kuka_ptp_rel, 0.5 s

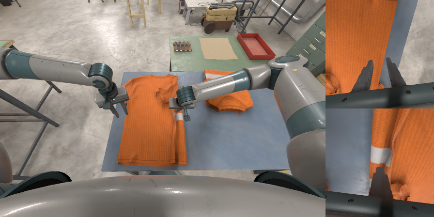R joints 78 28 -111 120 46 -76 102, 531 -95 854, 34 0 -94, -1 100 0, 0. L joints 92 47 -112 130 77 -73 105, 451 216 941, 0 0 -100, -35 94 0, 37. Torso joints 790. Base. Head 0 57. Camera 126 1 1501, 54 0 -84, 0 -100 0

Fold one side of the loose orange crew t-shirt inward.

R: PTP_REL {A1 -3.36, A2 -0.88, A3 -0.80, A4 -0.56, A5 -3.67, A6 -0.41, A7 1.61}
R: GRIP(0.3)
L: PTP_REL {A1 0.02, A2 0.09, A3 -0.01, A4 0.01, A5 0.01, A6 0.00, A7 -0.08}
